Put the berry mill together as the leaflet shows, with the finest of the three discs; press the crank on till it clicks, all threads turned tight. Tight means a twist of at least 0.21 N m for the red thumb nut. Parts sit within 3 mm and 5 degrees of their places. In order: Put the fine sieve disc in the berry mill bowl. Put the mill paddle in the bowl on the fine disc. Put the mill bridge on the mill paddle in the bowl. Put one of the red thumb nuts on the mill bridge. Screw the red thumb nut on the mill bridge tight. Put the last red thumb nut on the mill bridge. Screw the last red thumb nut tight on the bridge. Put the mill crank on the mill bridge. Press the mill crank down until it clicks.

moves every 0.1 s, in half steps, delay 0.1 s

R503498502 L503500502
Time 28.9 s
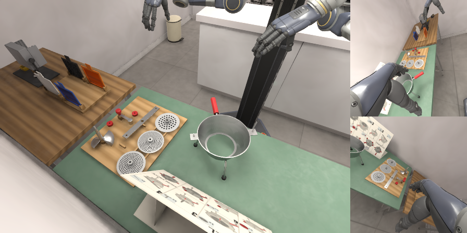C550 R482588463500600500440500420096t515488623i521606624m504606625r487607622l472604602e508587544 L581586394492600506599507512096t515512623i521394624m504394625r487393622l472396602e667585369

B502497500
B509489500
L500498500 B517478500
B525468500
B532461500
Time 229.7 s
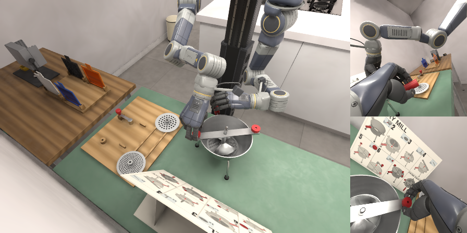C550 R517637347500600500441500419022t514528625i524565626m506565625r490540558l479541553e502611437 L540645391429566524570570512018t516469624i521437625m504437625r488438622l473439609e599657450

R501498503500548500500r499501499l500501499
hold
hold
R498498503500494500500t502511497i498493498m500495498r500501499
R498498503500482500500t501504499i499498499m500498499
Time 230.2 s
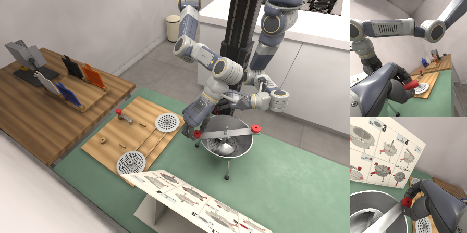C550 R517637347500600500415500447022t514528625i524565626m506565625r490542557l478542552e511605433 L540645391429566524570570512018t516469624i521437625m504437625r488438622l473439609e599657450

R500498504500450500500t500499500i500501500m500501500r500499500e450530516
R500498504500420500500t499498500i501502500m500502500r500499501
R500500504500404500500t499497500i501503500m500504500
R501500503500400500500t499496500i500504500m500505500
R501498503500402500500t500497500i499504500r500500502l500498503
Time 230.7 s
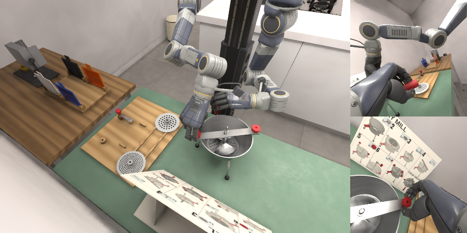C550 R517638347500600500455500411027t515526625i525568626m506567625r490541557l478542551e498613438 L540645391429566524570570512018t516469624i521437625m504437625r488438622l473439609e599657449

R499498502500402500500i499502500r500499506l500499503
R499498502500402500500t501500500l500499503
R498498503500404500500r500500503l501498503
R498498503498412499500m500499500r500500502l501498503 Lt500489497i500505499r500503499l500501500
R501498503498424499500r500500502l501499503
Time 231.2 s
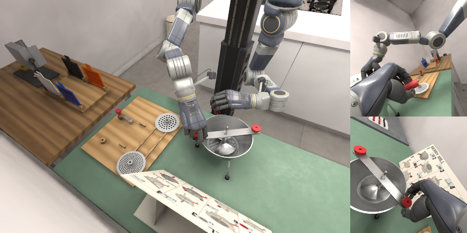C550 R517638347499600501544501410033t515523625i524571626m506571625r490540562l478540555e491612440 L540645391429566524570570512018t516469624i521437625m504437625r488438622l473439609e599657449

R503498502498454499500
R502498504r500500502l500500502
Rr500500502
hold
hold
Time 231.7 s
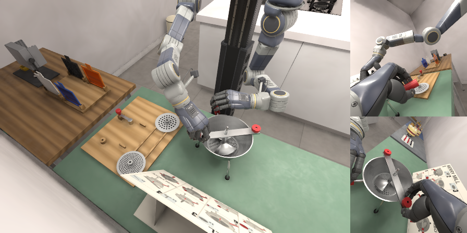C550 R517637346500600500573500432032t515523625i524571626m506570625r490540565l479539559e493605437 L540645391429566524570570512018t516469624i521437625m504437625r488438622l473439609e599657450

hold
R501498503500502500500t500506500i500493500m500495500
R501498503500506500500
R500498504500508500500t500506500i500493500m500495500
R500500504500508500500t500501500i500498500
R498500503500506500500t501506499i499495499m500497499
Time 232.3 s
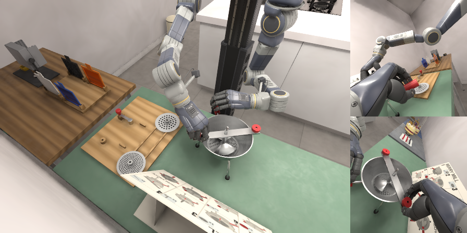C550 R517637347500600500571500429024t515527625i524566626m506566626r490540566l479539559e493606437 L540645391429566524570570512018t516469624i521437625m504437625r488438622l473439609e599657450

R498500503500512500500t501511497i499494498m500496498r500500497l501501498
R498500503502544501500t502515495i499492497m500494497
R498500503502576501500t502514496r500500497l501501497e481538523
R500498504500590500500i499491498m500493498r500500497l501500497
R501498503498596499500r500500497
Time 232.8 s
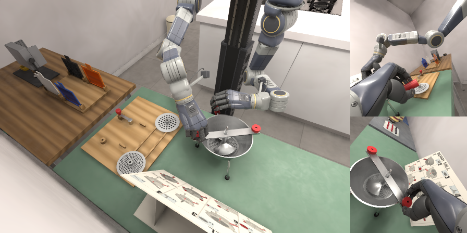C550 R517638347500600501544501410022t515529624i524565626m506565625r490540563l479539557e490612440 L540645391429566524570570512018t516469624i521437625m504437625r488438622l473439609e599657450

R501498503498598499500t502513497r500500497l500500498
R501498503500598500500r500500497l500500498
R501498503500598500500
R501498503500596500500t503514496r500501497l500501498
R501498503500588500500
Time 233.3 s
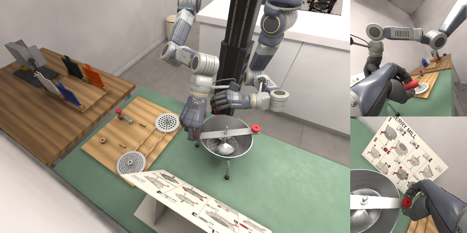C550 R517637347500600500456500410022t514528624i525564626m506565625r490540559l479539553e498613438 L540645391429566524570570512018t516469624i521437625m504437625r488438622l473439609e599657449

R501498503500576500500
R501498503500548500500
Rr500501499l500501499
hold
hold
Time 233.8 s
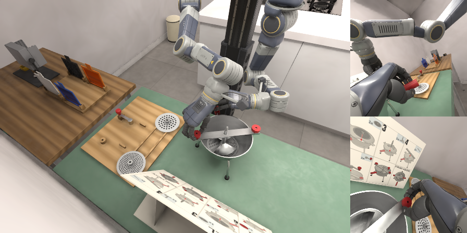C550 R517637347500600500415500447022t515528624i525565626m506565625r490541557l479541552e511604433 L541645391429566524570570512018t516469624i521437625m504437625r488438622l473439609e599657449

R498498503500494500500t502508499i499495499m500497499
R498498503500482500500t500501500i500499500m500499500l500499501
R501500503500450500500t500499500i500501500m500502500r500499500e452528517
R501500503500420500500t499498500i500503500m500503500
R500500504500404500500t499497500i500504500m500504500
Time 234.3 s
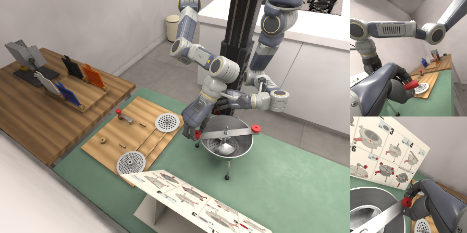C550 R517637346500600500427500432024t515526625i525566626m506565626r490541557l478541552e505608435 L541645391429566524570570512018t516469624i521437625m504437625r488438622l473439609e599657450

R500498504500402500500t499496500i500506500m500505500r500500502l501500501
R501498503500402500500t500498500i499504499r500499502l500500503
R499498502500402500500i499501499m500501500r500500505l500499503
R498498503501402498500
R498498503501402498500r500500503l501498503
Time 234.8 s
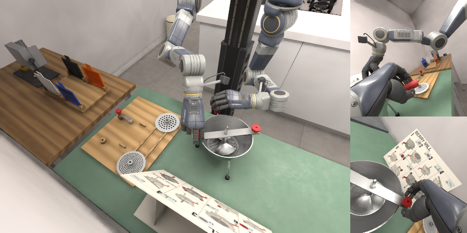C550 R517638347499600501509501400033t515523625i524571626m506571625r491540559l478540554e492615441 L540645391429566524570570512018t516469624i521437625m504437625r488438622l473439609e599657450

R499498502498410499500r500500502l501499503
R501498503498426499500r500500502
R502498504498456499500
Rr499500502l500500502
hold
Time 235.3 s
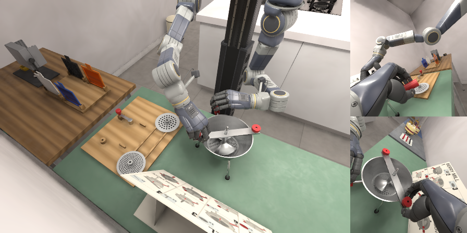C550 R517637347500600500572500431032t515523625i524571625m506570625r491540564l479539558e493605437 L540645391429566524570570512018t516469624i521437625m504437625r488438622l473439609e599657450

Rr500500502
Rt500506500i500496500m500495500l500501501
R501498503500502500500i500495500r500500501
R501498503500506500500t500507500i500495500m500494500
R498498503500506500500t500501500i500495500m500500499
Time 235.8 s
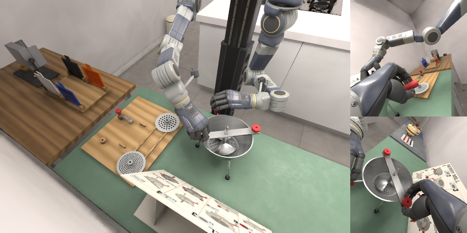C550 R517637346500600500572500431025t515527625i524567625m506567626r490540566l478539560e493605437 L540645391429566524570570512018t516469624i521437625m504437625r488438622l473439609e599657450

R498500503500506500500t501503499i500499500m500498499
R498500503499508502500t501508498i499497499m500496498r500500499l501500499
R500498504499514502500t501513496i499495498m500493498r500500497l501500497
R500498504500542500500t501511497m500494498e483526516
R498500503500576500500r500500497
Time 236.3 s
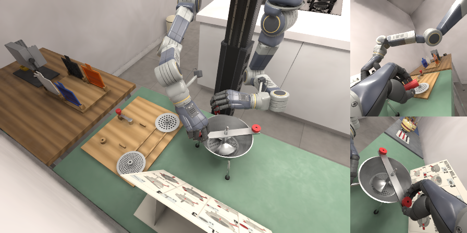C550 R517637347500600500563500423022t514529624i524566625m507566625r490540564l479539558e492607438 L540645391429566524570570512018t516469624i521437625m504437625r488438622l473439609e599657450

R501498503500592500500t502509498r500500497l501500497
R501498503500596500500t502510497
R501498503500598500500t502512497i499494499m499493498r500500497
R499498502500598500500t502513497r500501497l500500498
R499498502498598499500l500500498
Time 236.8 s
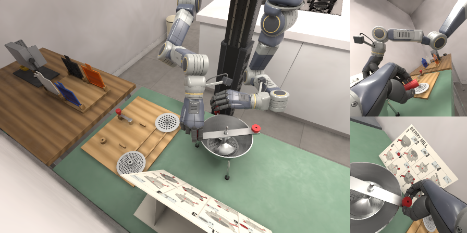C550 R517638347500600501482501402022t515529624i524566625m506566625r490540560l479539555e492614441 L540645391429566524570570512018t516469624i521437625m504437625r488438622l473439609e599657450

R499498502498598499500r500501497l500500498
R499498502500588500500t502514496l500501498
R499498502500576500500
R498498503500546500500r500501499
R500498504499516502500 Lm500504498l499502500
